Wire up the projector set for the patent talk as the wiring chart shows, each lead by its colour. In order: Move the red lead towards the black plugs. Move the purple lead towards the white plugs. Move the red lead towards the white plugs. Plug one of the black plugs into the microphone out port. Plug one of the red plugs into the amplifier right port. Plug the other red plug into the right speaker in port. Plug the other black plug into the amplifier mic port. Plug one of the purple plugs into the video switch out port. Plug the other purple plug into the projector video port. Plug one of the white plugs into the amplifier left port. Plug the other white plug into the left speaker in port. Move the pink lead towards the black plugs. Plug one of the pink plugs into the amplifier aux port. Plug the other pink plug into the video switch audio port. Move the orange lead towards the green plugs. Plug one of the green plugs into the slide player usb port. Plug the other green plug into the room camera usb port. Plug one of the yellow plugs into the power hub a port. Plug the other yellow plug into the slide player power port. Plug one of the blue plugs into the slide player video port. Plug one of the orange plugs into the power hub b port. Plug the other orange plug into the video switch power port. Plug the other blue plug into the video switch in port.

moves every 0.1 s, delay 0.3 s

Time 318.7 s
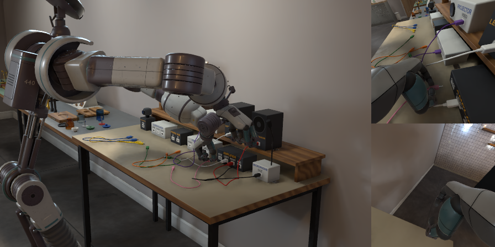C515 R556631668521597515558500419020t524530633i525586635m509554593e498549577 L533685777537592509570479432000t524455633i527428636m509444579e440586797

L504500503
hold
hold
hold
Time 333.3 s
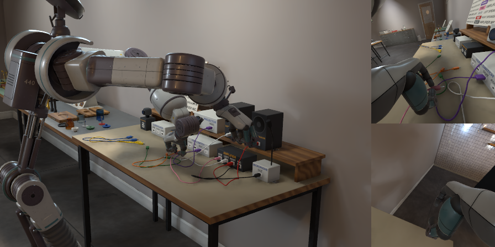C515 R556631668521597515558500419020t524530633i525586635m509554593e498548577 L493677780518592535577509436000t524457633i527431636m509446580e438569805

L523512518e500514497
L516508511500501499500e497516500
L508506506t504472484i506527481m500500499e497514501
L504503503e498507501
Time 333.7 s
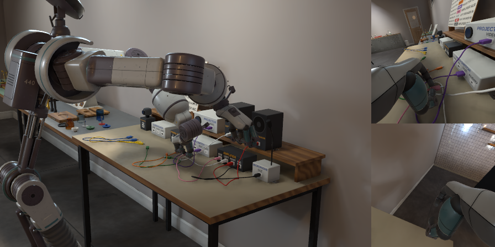C515 R556631668521597515558500419020t524530633i525586635m509554593e498548577 L504682791521592534568512428000t524457633i527431636m509444579e439572804

hold
Lt504471483i506528480
hold
L500500500
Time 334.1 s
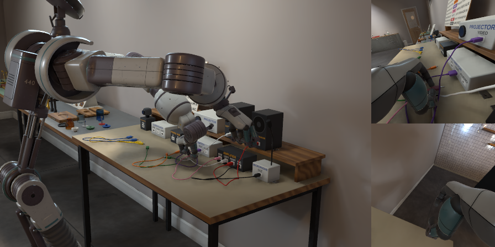C515 R556631668521597515558500419020t524530633i525586635m509554593e498548577 L507684794521592534568511427000t524457633i527431636m509444578e438576804

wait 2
L502500502
L504500504500499500500
L509500507501498500500
L513500510501498500500
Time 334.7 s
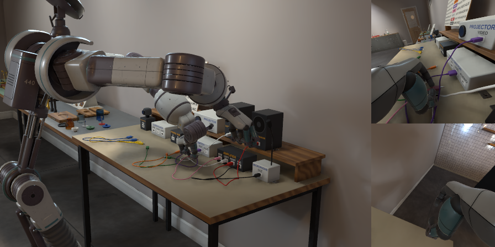C515 R556631668521597515558500419020t524530633i525586635m509554593e498548577 L507684794522591534568511427000t524457634i527430637m509444578e438576804

L518500514501498500500
L521500516500498500500
L520500515
L517500513
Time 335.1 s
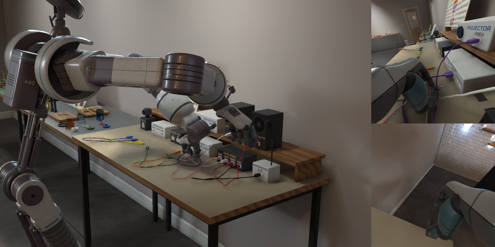C515 R556631668521597515558500419020t524530633i525586635m509554593e498548577 L512684798520591536570512429000t524457634i527430637m509444578e439577801

L512500509501500500500
L508500505
hold
hold
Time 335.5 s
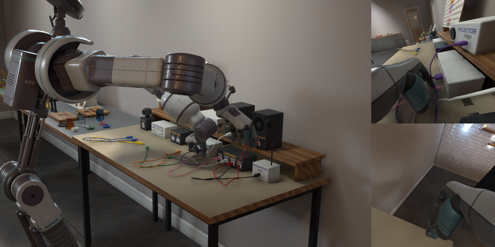C515 R556631668521597515558500419020t524530633i525586635m509554593e498548577 L519684803519591536571513430000t523456634i527430637m509444578e441579798

Li506529478
hold
hold
hold
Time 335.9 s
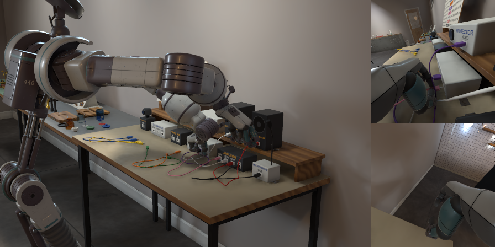C515 R556630668521597515558500419020t524530633i525586635m509554593e498548577 L520684803519591536571513430000t521456633i527430637m509444578e441579797

hold
hold
hold
L500501502
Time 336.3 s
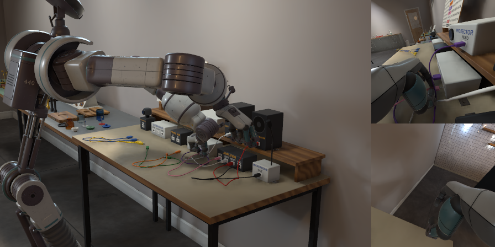C515 R556630668521597515558500419020t524530633i525586635m509554593e498548577 L520684803520591536570513430000t521456633i528430637m509444578e441579797

L499501501
L497501499
L495500496
L494500496
L495500497
hold
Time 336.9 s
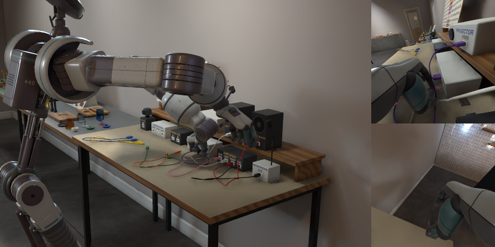C515 R556631668521597515558500419020t524530633i525586635m509554593e498548577 L519684803520591536570513430000t521456633i528430637m509444578e441579798

L499500499
hold
hold
L501500501501499499500
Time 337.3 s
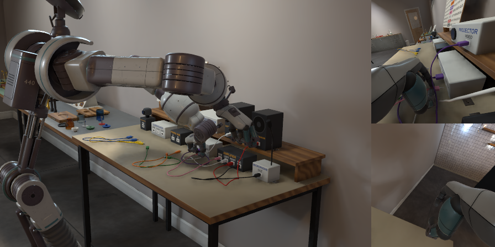C515 R556631668521597515558500419020t524530633i525586635m509554593e498548577 L517684802520591536570513430000t521456633i528430637m509444578e441578799

L502500501502499497500
L504501503503498496500
L506501505503498496500
L506501505
L505501504
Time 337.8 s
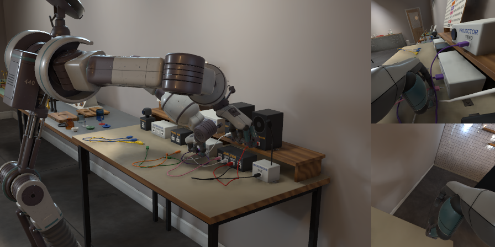C515 R556631668521597515558500419020t524530633i525586635m509554593e498548577 L518684802521590538571512431000t521456633i528430637m509444578e441579798

hold
L503500503
hold
hold
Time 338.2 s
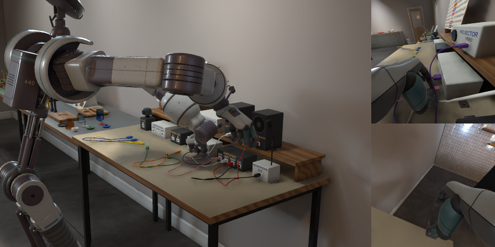C515 R556630668521597515558500419020t524530633i525586635m509554593e498548577 L519685803523589540573512433000t521456633i528430637m509444578e441580797

L502500502
L501500501
L498500499
L496500498
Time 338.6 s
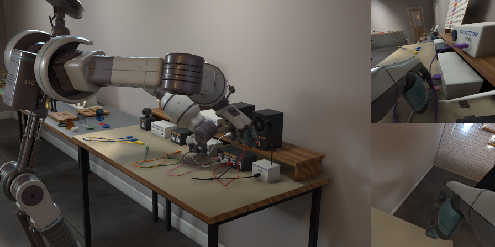C515 R556630668521597515558500419020t524530633i525586635m509554593e498548577 L519685803523588540573512433000t521456633i528430637m509444578e441580797

L495500497
L496500497
hold
hold
hold
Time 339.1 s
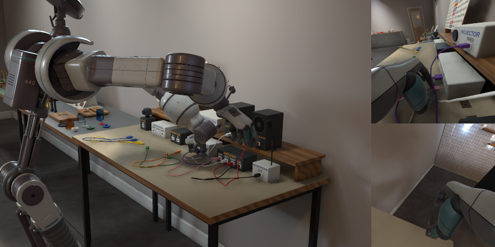C515 R556631668521597515558500419020t524530633i525586635m509554593e498548577 L518685803523588540573512433000t521456633i528430637m509444578e441579798

L501499500
L502498500501501500500
L505497501
L507497502501501499500
L507498503
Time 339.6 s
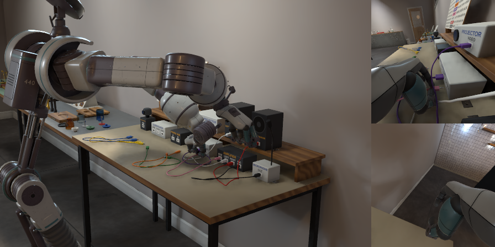C515 R556631668521597515558500419020t524530633i525586635m509554593e498548577 L518684802523588540573512433000t521456633i528430637m509444578e441579798

L505499503
hold
hold
hold
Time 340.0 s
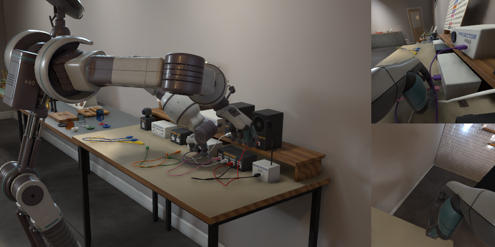C515 R556631668521597515558500419020t524530633i525586635m509554593e498548577 L520684803524588541572512432000t521456633i528430637m509444578e442579797

hold
L503500502501499500500
L505500503
L507500504500499500500
L508500504e499507498
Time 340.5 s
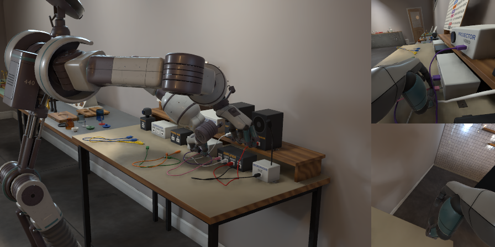C515 R556630668521597515558500419020t524530633i525586635m509554593e498548577 L521683804524588542573512432000t521456633i528430637m509444578e442579797

L507500504e498509500
L506500505e497509501
L507500505e499506499
L507501504e501504497
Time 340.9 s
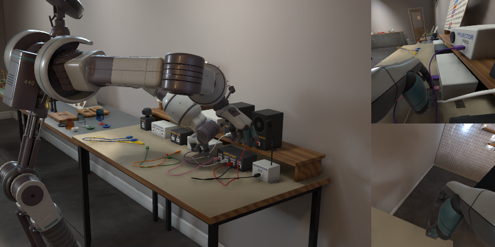C515 R556630668521597515558500419020t524530633i525586635m509554593e498548577 L522683804523588542573512433000t520455633i528430637m509444578e442581796

L508501505
L507501505500499500500
L507500505
L507500504e500507498
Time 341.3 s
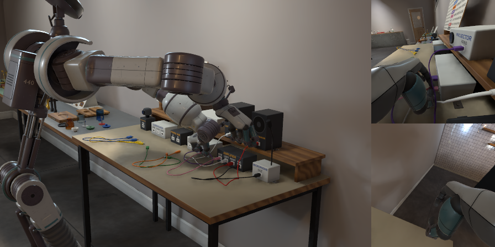C515 R556630668521597515558500419020t524530633i525586635m509554593e498548577 L523683805524588542573512433000t518455633i528430637m509444578e441583796

Le498510500
hold
L504501502
L502501500
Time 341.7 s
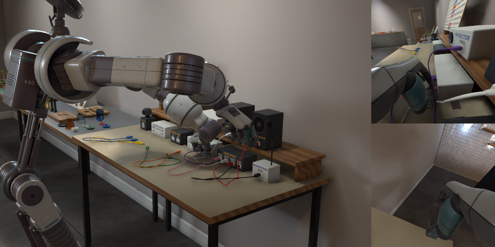C515 R556631668521597515558500419020t524530633i525586635m509554593e498548577 L524683806523588542574512434000t518455633i528430637m509444578e441585796

L501501500
hold
hold
hold
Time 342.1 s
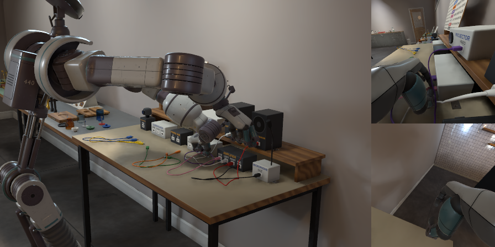C515 R556630668521597515558500419020t524530633i525586635m509554593e498548577 L524683806523587542574512434000t518455633i528430637m509444578e440586796

L500500500
hold
hold
hold
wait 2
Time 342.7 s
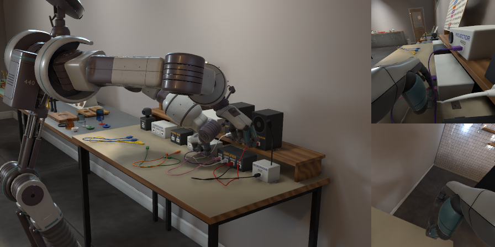C515 R556631668521597515558500419020t524530633i525586635m509554593e498548577 L524683806523588542574512434000t519455633i528430637m509444578e440585796

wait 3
L501500500t508479488i504523484m500501503
Lt506493496i501507493m500501507
L502500500t506504500i499494498m500503511
Lt505506500i498492498m500501510
Lt505507501i499492499m500499508
Li499494500
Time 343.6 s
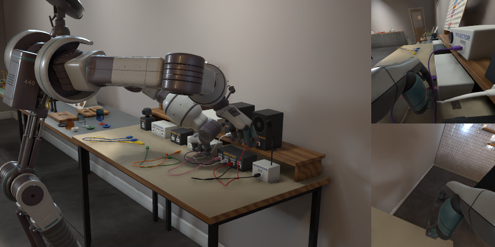C515 R556631668521597515558500419020t524530633i525586635m509554593e498548577 L524684806523588542574512434000t521456632i527429636m509446585e440586796

Lt501502500i500499500m500499502
hold
Lt499500500
Li500501500
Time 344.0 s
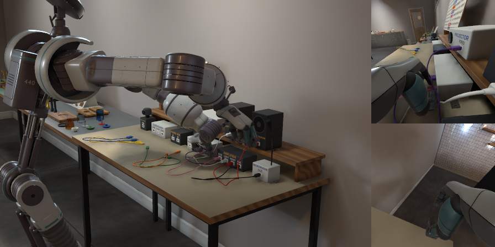C515 R556631668521597515558500419020t524530633i525586635m509554593e498548577 L524683806523588542574512434009t525462633i526421635m509445593e441586796

L498496499
L496490498t500499500
L490481493
L482473488t500499500
L471469480499498501500
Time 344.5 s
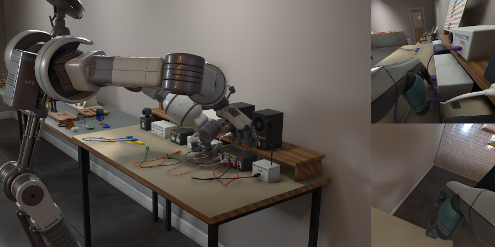C515 R556631668521597515558500419020t524530633i525586635m509554593e498548577 L523682805523588542574512434008t524462633i526422635m509445593e440584797

L461471476498495501500
L455477473497491502500e489483520
L453484475495488502500e492481515
L453488476494485502500e495476511
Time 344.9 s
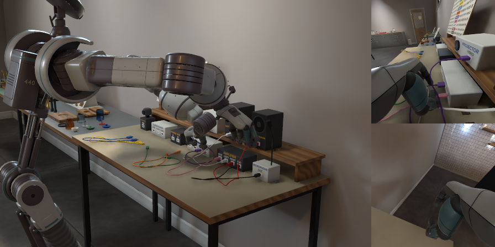C515 R556631668521597515558500419020t524530633i525586635m509554593e498548577 L513671798522588542575511435008t524462633i526422635m509445593e436576806

L453492476493484502500e493482512
L452496477493483503500e493484511
L451500477493483502500e490492514
L452501478493483501500e485499517
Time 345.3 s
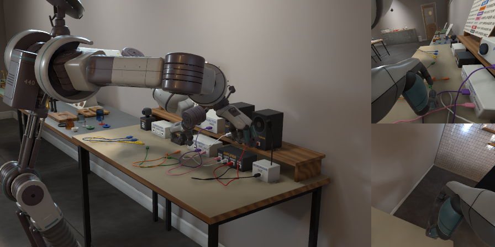C515 R556631668521597515558500419020t524530633i525586635m509554593e498548577 L494666788515591539586508449007t524461633i526422635m509445593e433568812

L451507477492483501500e481510520
L452509478492483501500e484501516
L452512478493483500500e484500515
L453514479493483500500e481506517
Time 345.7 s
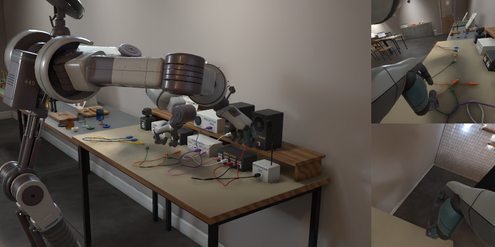C515 R556631668521597515558500419020t524530633i525586635m509554593e498549577 L474667779507594533595504468007t524461633i526422635m509445593e428567818

L453517479493484500500
L461522485494486499500
L472525492495490499500
L484524497497494500500
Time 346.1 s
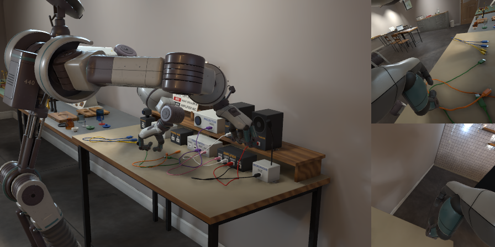C515 R556631668520597515558500419020t524530633i525586635m509554593e498548577 L455672770501597525599501490007t524461633i526422635m509445593e421570825

L494518501
L500509501
L500504501
hold
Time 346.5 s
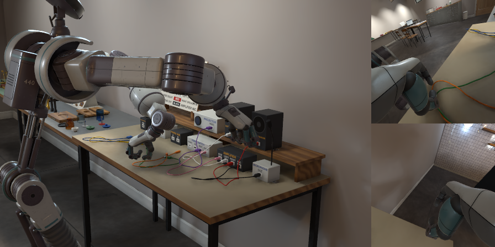C515 R556630668521597515558500419020t524530633i525586635m509554593e498548577 L447681769500598521600500499007t524461633i526422635m509445593e415576828

hold
hold
L500501502
L500503505
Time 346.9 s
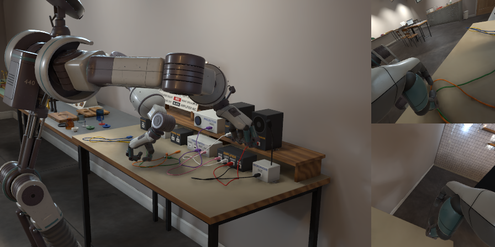C515 R556631668521597515558500419020t524530633i525586635m509554593e498548577 L447682769500598521600500499007t524461633i526422635m509445593e415577828

L499506511
L498509514
L498514513
L499517509
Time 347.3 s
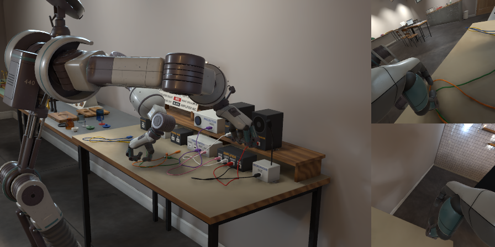C515 R556631668521597515558500419020t524530633i525586635m509554593e498548577 L447683771500598521600500499007t524461633i526422635m509445593e414577829

L500515504
L501509501
hold
hold
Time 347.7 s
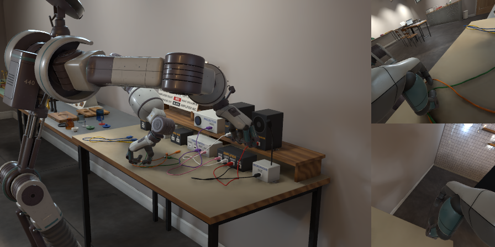C515 R556631668521597515558500419020t524530633i525586635m509554593e498548577 L446689775500598521600500499007t524461633i526422635m509445593e413580829

L499501500
hold
L500501500
Lt499498500i500503500
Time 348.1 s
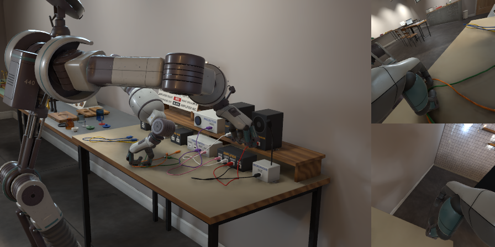C515 R556631668521597515558500419020t524530633i525586635m509554593e498548577 L447690775500598521600500499007t524461633i526422635m509445593e413580829

Lt500496500i501505500
hold
Li501505500
Lt500498500i500505500
Lt499498500i500505500
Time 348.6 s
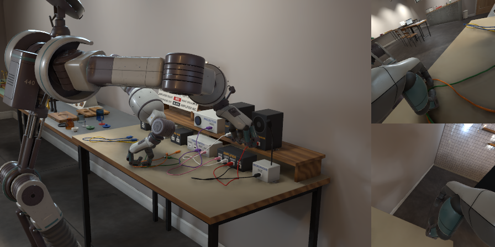C515 R556631668521597515558500419020t524530633i525586635m509554593e498548577 L447690775500598521600500499002t524458633i527426635m509445593e413580829

Lt499497501i500505500
Lt500497501i501505500
Lt500496501i501505500
Lt500496500i501505499
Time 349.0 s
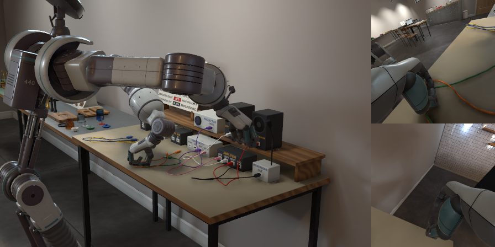C515 R556631668521597515558500419020t524530633i525586635m509554593e498548577 L447690775500598521600500499000t524456633i527431635m509445593e413580829

Lt500496500i500505499
Lt500496500
Lt500501500i500501499
Lt501490494i502510493m500500498
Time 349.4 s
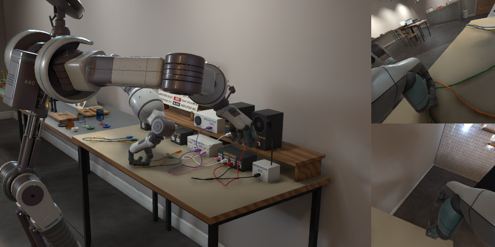C515 R556631668521597515558500419020t524530633i525586635m509554593e498548577 L447690775500598521600500499000t524452633i528435636m509445593e413580829

Lt503480488i504519486m500501496
Lt505472482i506525479
Li506525480m500500496
Lm500500496
